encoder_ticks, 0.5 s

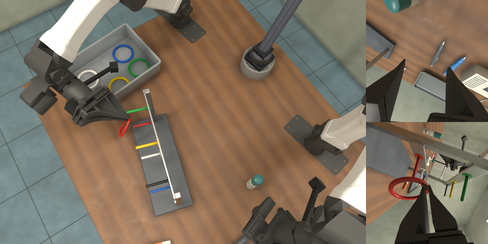R joints 8 43 64 78 15 -34, 439 -87 147, -15 95 -26, -52 15 84, 7. L joints -15 3 101 63 71 -11, 359 329 128, 29 -26 -92, 1 96 -27, 75. Camera 518 208 845, -24 -25 -94, -74 67 1
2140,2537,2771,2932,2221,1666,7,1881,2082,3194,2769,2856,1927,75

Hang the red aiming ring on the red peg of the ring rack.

2164,2492,2855,2833,2219,1740,0,1881,2082,3194,2769,2856,1927,75
